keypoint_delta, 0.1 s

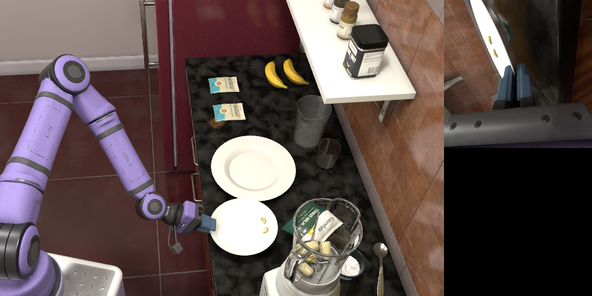R 25 1302 860, 90 44 -2, -44 90 -1, 4. Camera 1360, 3 74 67, 100 -4 0

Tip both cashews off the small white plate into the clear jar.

R501478498499502501503495501
